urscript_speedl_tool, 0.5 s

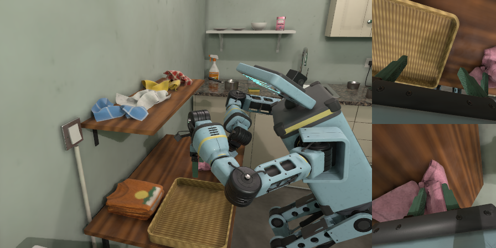R 127 630 1112, -54 76 36, -63 -65 43, 35. L 47 553 916, 0 100 0, 25 0 97, 110. Base. Camera 1491, 0 37 93, 100 1 0

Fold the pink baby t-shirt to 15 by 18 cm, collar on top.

speedl(in_tool([-0.002, 0.004, 0.013, 0.59, -0.01, 0.00]), a=5) # right
rq_move(174) # right
speedl(in_tool([0.000, 0.000, 0.000, 0.00, 0.00, 0.00]), a=5) # left
rq_move(0) # left
set_base([0.000, 0.000, 0.000])
